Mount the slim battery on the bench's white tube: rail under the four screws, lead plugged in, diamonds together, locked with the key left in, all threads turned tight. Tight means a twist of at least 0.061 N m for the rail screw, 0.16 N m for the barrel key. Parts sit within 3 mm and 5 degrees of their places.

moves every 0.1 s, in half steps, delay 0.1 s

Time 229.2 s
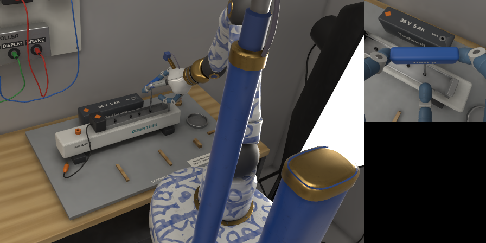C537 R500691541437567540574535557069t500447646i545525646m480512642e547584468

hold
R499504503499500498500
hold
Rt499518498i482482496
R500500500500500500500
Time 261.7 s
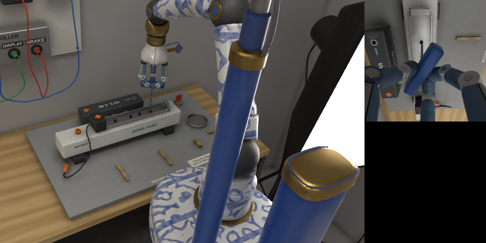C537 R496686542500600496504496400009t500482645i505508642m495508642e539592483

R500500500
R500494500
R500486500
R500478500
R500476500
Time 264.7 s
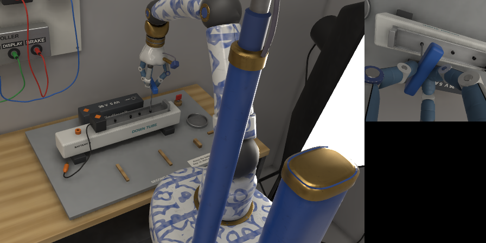C537 R494687543498600499401498489009t500482645i505508642m495508642e532591479

R500500504500618500500
R502500504500616500500
R502500504500616500500
R504500503500616500500
R504502503500616500500
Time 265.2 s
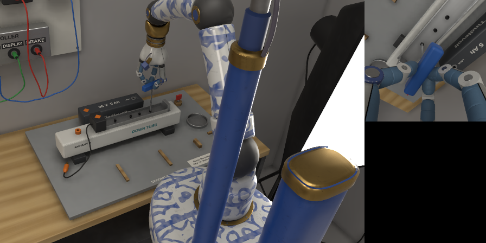C537 R495687544498600501446498584009t500482645i505508642m495508642e527591476

R505502502500618500500e473502488
R504500500500618500500
R504500498500618500500
R505502497500616500500
R505502497500616500500
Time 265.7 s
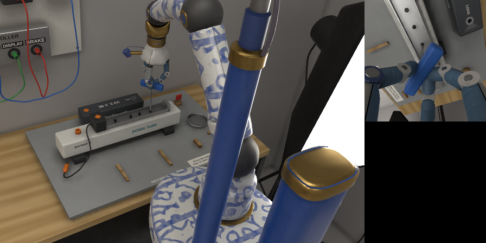C537 R496687544500600502543498590009t500482645i505508642m495508642e522592473

R504502495500616500500
R503502496500618500500
R500502496500618500500
R499502494500618500500
R499502494500618500500
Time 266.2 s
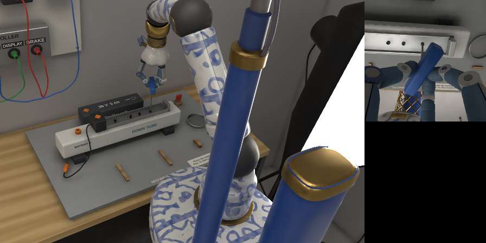C537 R497687543502600500599498489009t500482645i505508642m495508642e514594470

R498500496500608500500
R499498498500566500500
R500496500500522500500
R500492500
R500488500500492500500
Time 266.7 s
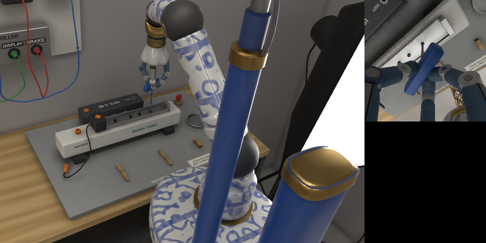C537 R497687543502600499581498441009t500482645i505508642m495508642e511595469

R501488502500450500500
R502494504500406500500
R503496505500386500500
R500494504500384500500
R500492504500384500500
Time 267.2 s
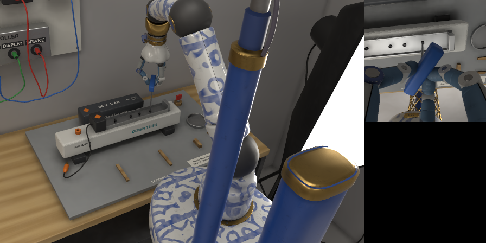C537 R497684543502600501598498519009t500482645i505508642m495508642e517592470

R498494505500384500500
R497494504498382501500
R496494502498382501500
R496494502500382500500
R496494502501384502500
